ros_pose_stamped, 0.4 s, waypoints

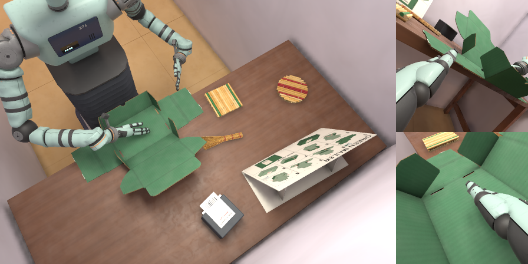R 369 15 808, -66 44 -61, 70 64 -31, 25, tips 46 87 63, 23 121 81, 11 129 85. L 232 272 765, 0 -100 -6, -100 0 -6, 24, tips 47 -88 62, 23 -120 82, 3 -129 85. Base. Camera 959 -75 2051, -29 23 -93, 56 83 3
right_pose: {position: {x: 0.3687, y: 0.0146, z: 0.8077}, orientation: {x: -0.422, y: -0.791, z: -0.041, w: 0.442}}
right_gripper: {position: 0.0250}
right_thumb: {thumb_x: 0.0464, thumb_y: 0.0873, thumb_z: 0.0625}
right_index: {index_x: 0.0226, index_y: 0.1209, index_z: 0.0812}
right_middle: {middle_x: 0.0106, middle_y: 0.1289, middle_z: 0.0852}
left_pose: {position: {x: 0.2325, y: 0.2715, z: 0.7648}, orientation: {x: 0.501, y: -0.529, z: 0.499, w: 0.469}}
left_gripper: {position: 0.0244}
left_thumb: {thumb_x: 0.0465, thumb_y: -0.0876, thumb_z: 0.0620}
left_index: {index_x: 0.0226, index_y: -0.1198, index_z: 0.0818}
left_middle: {middle_x: 0.0033, middle_y: -0.1294, middle_z: 0.0854}
base: {forward: 0.0000, left: 0.0000, turn_left: 0.000}

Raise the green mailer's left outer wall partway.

right_pose: {position: {x: 0.3656, y: 0.0132, z: 0.8000}, orientation: {x: -0.432, y: -0.779, z: -0.012, w: 0.455}}
right_gripper: {position: 0.0098}
right_thumb: {thumb_x: 0.0469, thumb_y: 0.0866, thumb_z: 0.0627}
right_middle: {middle_x: -0.0183, middle_y: 0.1093, middle_z: 0.0979}
left_pose: {position: {x: 0.2709, y: 0.2770, z: 0.7574}, orientation: {x: 0.500, y: -0.534, z: 0.492, w: 0.473}}
left_gripper: {position: 0.0248}
left_thumb: {thumb_x: 0.0466, thumb_y: -0.0876, thumb_z: 0.0620}
left_index: {index_x: 0.0221, index_y: -0.1206, index_z: 0.0813}
left_middle: {middle_x: 0.0033, middle_y: -0.1304, middle_z: 0.0845}
base: {forward: -0.0001, left: 0.0000, turn_left: 0.001}
